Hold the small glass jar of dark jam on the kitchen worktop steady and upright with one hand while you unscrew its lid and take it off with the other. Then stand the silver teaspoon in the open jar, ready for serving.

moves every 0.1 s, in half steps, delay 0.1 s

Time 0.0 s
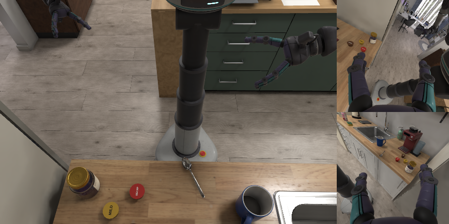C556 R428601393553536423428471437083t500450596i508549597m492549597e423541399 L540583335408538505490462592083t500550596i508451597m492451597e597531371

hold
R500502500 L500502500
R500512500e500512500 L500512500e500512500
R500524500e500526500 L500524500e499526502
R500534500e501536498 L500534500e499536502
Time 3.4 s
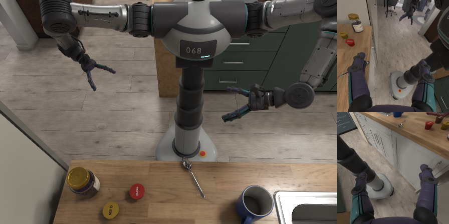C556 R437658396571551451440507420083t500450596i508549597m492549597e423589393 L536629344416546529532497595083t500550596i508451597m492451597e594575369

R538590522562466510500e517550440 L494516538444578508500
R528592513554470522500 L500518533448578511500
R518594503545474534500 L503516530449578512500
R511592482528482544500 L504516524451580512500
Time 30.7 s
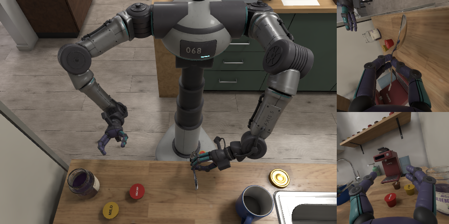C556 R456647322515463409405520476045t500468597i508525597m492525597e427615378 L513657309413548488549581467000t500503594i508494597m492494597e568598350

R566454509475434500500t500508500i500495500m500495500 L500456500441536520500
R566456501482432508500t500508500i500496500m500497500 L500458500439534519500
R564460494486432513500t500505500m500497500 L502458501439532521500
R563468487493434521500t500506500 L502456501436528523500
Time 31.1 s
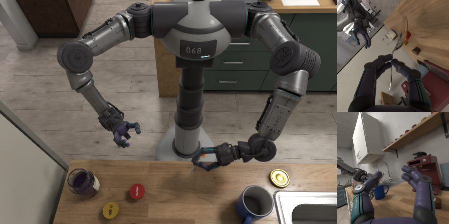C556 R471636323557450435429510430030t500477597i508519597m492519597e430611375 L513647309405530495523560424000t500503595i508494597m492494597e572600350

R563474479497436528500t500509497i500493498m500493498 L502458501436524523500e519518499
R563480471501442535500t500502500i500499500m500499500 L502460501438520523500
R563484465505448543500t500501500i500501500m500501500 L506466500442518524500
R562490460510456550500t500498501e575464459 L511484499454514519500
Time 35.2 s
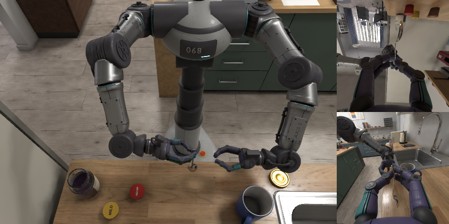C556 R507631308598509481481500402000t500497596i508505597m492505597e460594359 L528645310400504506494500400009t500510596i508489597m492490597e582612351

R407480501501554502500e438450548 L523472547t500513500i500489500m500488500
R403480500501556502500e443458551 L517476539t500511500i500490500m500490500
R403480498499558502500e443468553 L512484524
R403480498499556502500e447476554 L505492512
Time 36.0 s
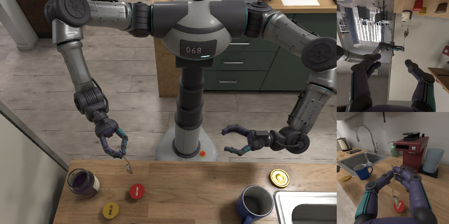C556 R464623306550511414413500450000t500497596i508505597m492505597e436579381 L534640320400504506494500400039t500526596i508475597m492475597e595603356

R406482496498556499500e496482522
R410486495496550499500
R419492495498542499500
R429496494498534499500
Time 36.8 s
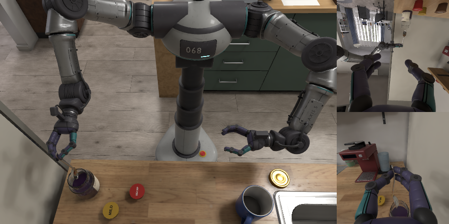C556 R431620304496509400400500504000t500497596i508505597m492505597e434576385 L534640320400504506494500400039t500526596i508475597m492475597e594603356

R496500501
hold
hold
R502506501
R502516499502500501500
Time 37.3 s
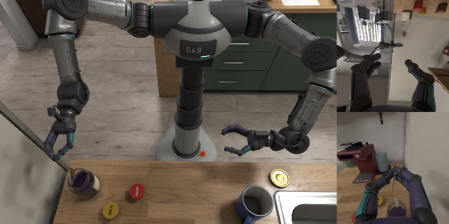C556 R430621304494509401400500506000t500497596i508505597m492505597e434577385 L534640320400504506494500400039t500526596i508475597m492475597e594603356

R501530498504500499500t500514492m500487493
R501540498504500499500
R501544498504500499500
R499546496506500500500
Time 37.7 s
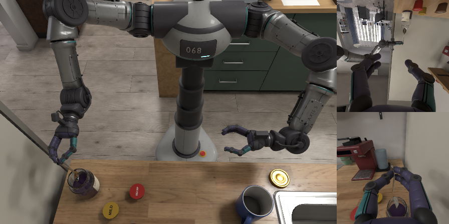C556 R430627304494511401400500506000t500497596i508505597m492505596e434580382 L534640320400504506494500400039t500526596i508475597m492475597e594603356

R499548496506500500500
R501548498506500500500
R501544498506500500500
R501540496506500500500
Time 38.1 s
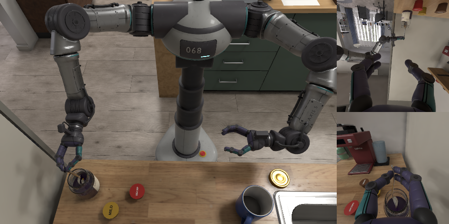C556 R430638303494516401400500506000t500497596i508505597m492505596e434586378 L534640320400504506494500400039t500526596i508475597m492475597e594603356

R501534496508500500500
R499528496510500501500
R499524496513500499500
R501520496513500499500
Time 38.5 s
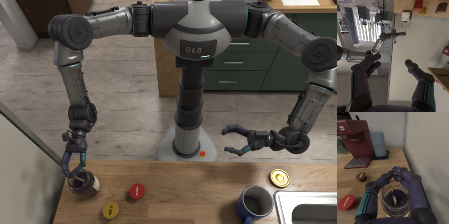C556 R430646302494522403400500506000t500497596i508505597m492505596e435590374 L534640320400504506494500400039t500526596i508475597m492475597e594603356

R501516496510500501500
R501510498506500500500
R500504500
hold
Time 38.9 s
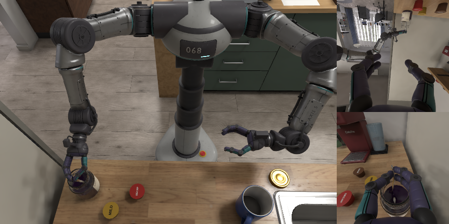C556 R430649301494529404400500506000t500497596i508505597m492505596e436591373 L534640320400504506494500400039t500526596i508475597m492475597e594603356

hold
hold
hold
hold
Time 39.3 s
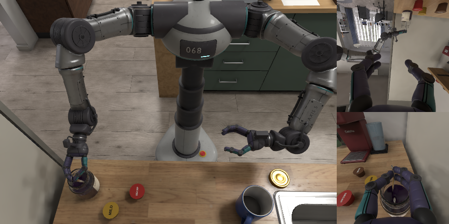C556 R430650301495529405400500506000t500497596i508505597m492505596e436591373 L534640320400504506494500400039t500526596i508475597m492475597e594603356

hold
hold
hold
hold
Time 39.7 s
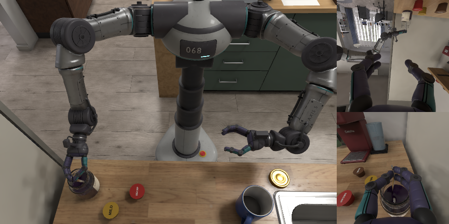C556 R430650301495529405400500506000t500497596i508505597m492505596e436591373 L534640320400504506494500400039t500526596i508475597m492475597e594603356

hold
hold
hold
hold
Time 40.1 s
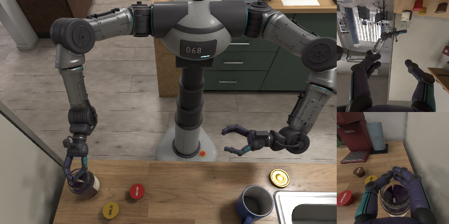C556 R430649301495529404400500506000t500497596i508505597m492505596e436591373 L534640320400504506494500400039t500526596i508475597m492475597e594603356

hold
hold
hold
hold
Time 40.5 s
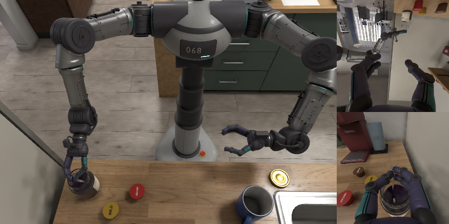C556 R430649301495529404400500506000t500497596i508505597m492505596e436591373 L534640320400504506494500400039t500526596i508475597m492475597e594603356

hold
hold
hold
hold
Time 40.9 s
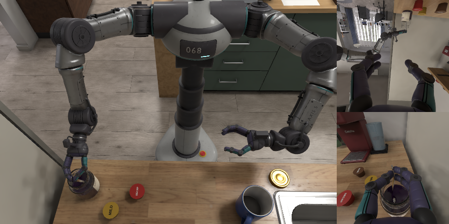C556 R430649301495529404400500506000t500497596i508505597m492505596e436591373 L534640320400504506494500400039t500526596i508475597m492475597e594603356

hold
R499500502t500513493m500488494
R501500504t500506497i500495497m500495497
R500498508t500500499i500501500m500501500
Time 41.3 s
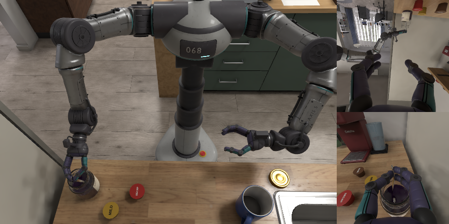C556 R430650301495529404400500506000t500497596i508505597m492505596e436591373 L534640320400504506494500400039t500526596i508475597m492475597e594603356

R501496513t500499500e488496513
R501492519e490490516
R501486527t500499500i500501500m500501500e491480520
R502478540t500498500i500502500m500502500
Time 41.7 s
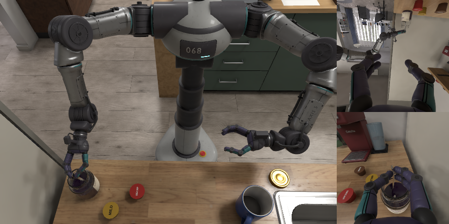C556 R430649304494529405400500506001t500495596i508507597m492507597e435589375 L534640320400504506494500400039t500526596i508475597m492475597e594603356

R503474552t500493500i500505500m500505500
R504470565t500490500i500509500m500508500
R504468571t500489500i500511500m500511500
R504468571t500488500i500512500m500512500
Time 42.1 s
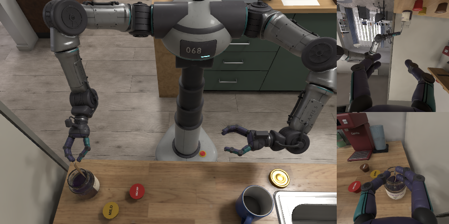C556 R431643315495529405400500506011t500489596i508511597m492511597e432582383 L534640320400504506494500400039t500526596i508475597m492475597e594603356

R504470565t500489500i500512500m500512500
R502478548i500508500m500508500
R502486532i500504500m500504500
R500492515
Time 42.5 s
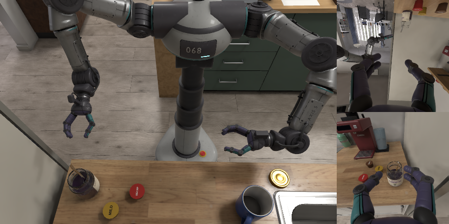C556 R432637329495529404400500506036t500476596i508524597m492524597e431574393 L534640320400504506494500400039t500526596i508475597m492475597e594603356

hold
hold
hold
hold
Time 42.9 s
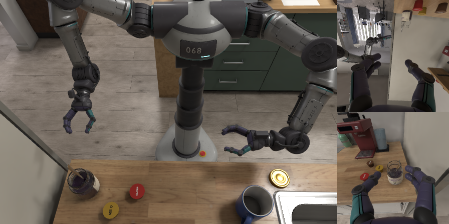C556 R432636330495529404400500506039t500475596i508525597m492525597e432573394 L534640320400504506494500400039t500526596i508475597m492475597e594603356

hold
hold
hold
hold
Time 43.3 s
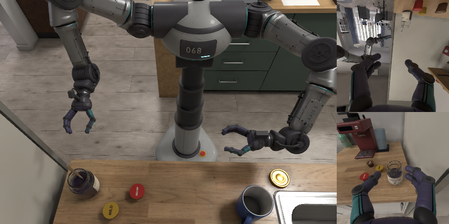C556 R432636330495529404400500506039t500475596i508525597m492525597e432573394 L534640320400504506494500400039t500526596i508475597m492475597e594603356

hold
hold
hold
hold
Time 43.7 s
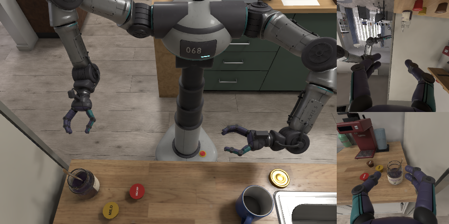C556 R432636330495529404400500506039t500475596i508525597m492525597e432573394 L534640320400504506494500400039t500526596i508475597m492475597e594603356

hold
hold
hold
hold
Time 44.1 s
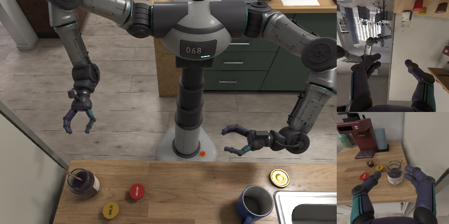C556 R432636330495529404400500506039t500475596i508525597m492525597e432573394 L534640320400504506494500400039t500526596i508475597m492475597e594603356

hold
hold
hold
hold
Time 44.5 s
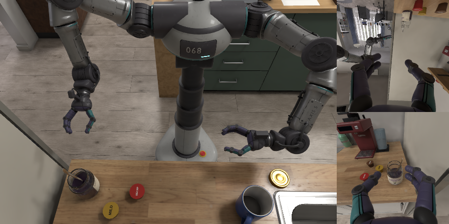C556 R432636330495529404400500506039t500475596i508525597m492525597e432573394 L534640320400504506494500400039t500526596i508475597m492475597e594603356

hold
hold
hold
hold
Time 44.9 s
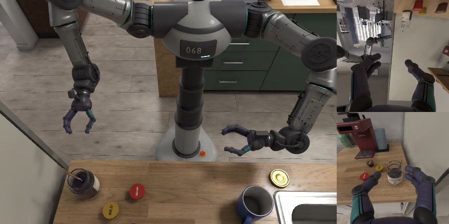C556 R432636330495529404400500506039t500475596i508525597m492525597e432573394 L534640320400504506494500400039t500526596i508475597m492475597e594603356

hold
hold
hold
hold
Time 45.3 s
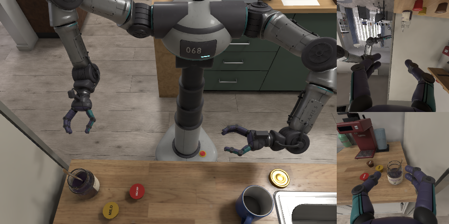C556 R432636330495529404400500506039t500475596i508525597m492525597e432573394 L534640320400504506494500400039t500526596i508475597m492475597e594603356

done
